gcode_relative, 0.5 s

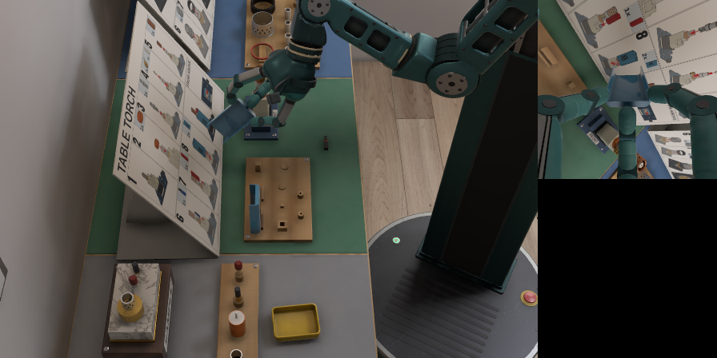R 275 -437 179, 26 -59 -76, -51 -76 41, 28, tips 0 -32 152, 29 17 152, 0 0 140. Base. Camera 1082 65 1209, -52 -30 -80, -48 88 -1

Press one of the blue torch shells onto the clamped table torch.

G91 G1 X-24.9 Y-24.8 Z14.6 A-17.5 B30.7 C23.5 S13.4
M100 (thumb) 0.0 -1.1 0.5
M100 (index) 0.6 1.0 0.5
M100 (middle) 0.1 0.8 0.1
